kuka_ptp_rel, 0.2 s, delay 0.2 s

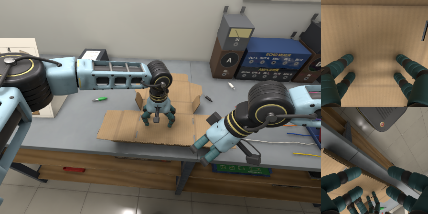R joints 125 57 -126 138 -72 52 114, 323 -98 99, -2 38 -92, -71 64 28, 37, tips 18 -26 111, 19 27 111, -19 26 111, -19 -27 111. L joints 93 18 -106 87 -86 75 156, 478 36 17, 0 0 -100, 2 100 0, 72, tips 19 44 131, 19 -44 131, -19 -44 131, -19 44 131. Torso joints 638. Base. Head 4 50. Camera 127 5 514, 64 4 -76, 7 -100 0

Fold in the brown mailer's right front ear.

R: PTP_REL {A1 -6.65, A2 7.32, A3 1.26, A4 1.46, A5 -4.09, A6 -2.73, A7 9.73}
R: GRIP(36.8)
L: GRIP(74.6)
